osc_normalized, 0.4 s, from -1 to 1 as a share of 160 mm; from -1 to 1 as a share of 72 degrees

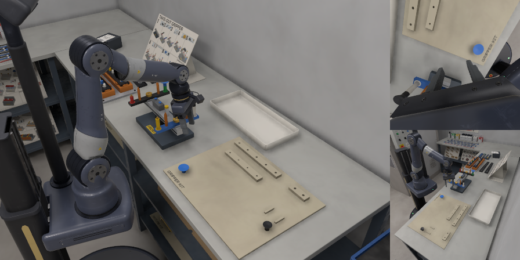R 440 134 162, 13 -9 -99, -61 -79 -1, 56. Camera 144 -961 972, 23 77 -59, 95 -30 -3

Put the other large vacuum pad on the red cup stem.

[-0.171, -0.262, -0.253, -0.002, 0.000, -0.218, -0.02]
